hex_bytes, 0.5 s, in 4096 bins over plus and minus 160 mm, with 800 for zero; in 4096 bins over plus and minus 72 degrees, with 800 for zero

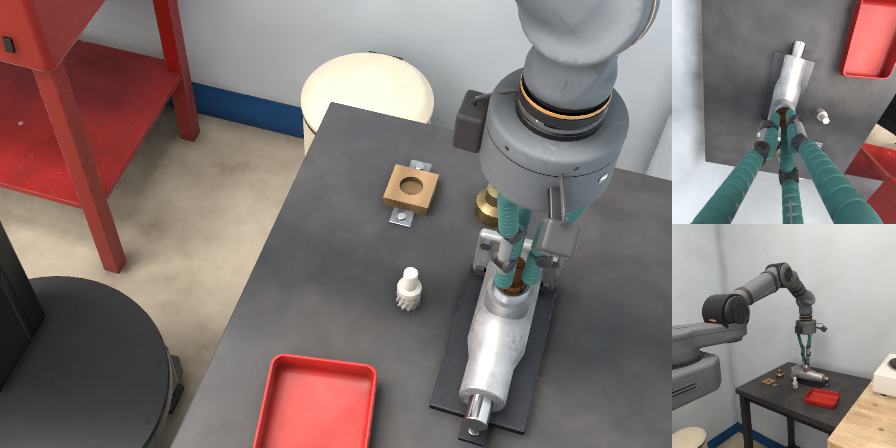R 157 675 467, -1 100 0, -78 -1 -62, 12. Camera 792, 0 80 61, 100 0 0

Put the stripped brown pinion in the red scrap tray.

776B67667800801825FFF
